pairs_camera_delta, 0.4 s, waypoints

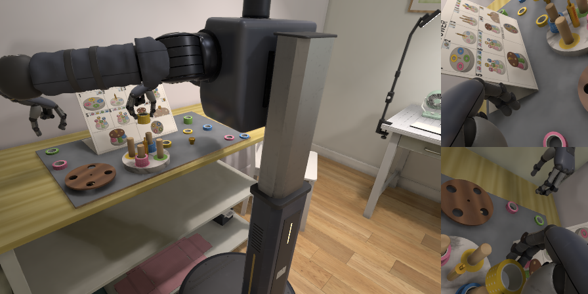R -292 -123 1022, -4 89 45, -94 12 -32, 41, tips 15 18 124, 24 74 125, 6 74 125, -10 42 58, -22 41 53. L -584 -62 927, -5 89 45, -58 35 -74, 59, tips 15 -10 125, 24 -84 125, 7 -84 126, -10 -40 66, -21 -39 60. Base. Camera 550, 4 -89 -45

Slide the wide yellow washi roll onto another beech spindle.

R: position x=-41 y=+45 z=-33 rotation rx=+0.4 ry=-7.5 rz=-3.3 grip=-15 thumb thumb_x=+1 thumb_y=+7 thumb_z=-1 index index_x=+0 index_y=-4 index_z=-1 middle middle_x=+0 middle_y=-3 middle_z=+0 ring ring_x=+0 ring_y=+1 ring_z=-1 little little_x=+1 little_y=+0 little_z=+0 | L: position x=+0 y=+0 z=+0 grip=+1 thumb thumb_x=+0 thumb_y=+0 thumb_z=+0 index index_x=+0 index_y=+0 index_z=+0 middle middle_x=+0 middle_y=+0 middle_z=+0 ring ring_x=+0 ring_y=+0 ring_z=+0 little little_x=+0 little_y=+0 little_z=+0 | base forward=+0 left=+0 turn_left=+0.0
